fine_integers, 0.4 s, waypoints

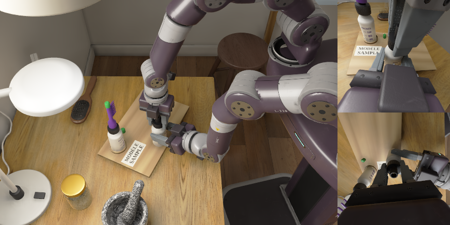R 459 -189 877, -1 0 -100, -86 52 0, 36. L 456 -186 826, 59 -70 -40, -76 -65 0, 46. Base. Camera 557 442 1765, -12 -59 -80, -97 23 -2
45861,-18924,87703,15397,-27318,1,3559,45603,-18604,82550,20835,-9684,13710,4643,0,0,0

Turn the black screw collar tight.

45855,-18915,87672,4486,-31026,-45,2318,45617,-18609,82512,20829,-9688,13722,4300,1,0,0
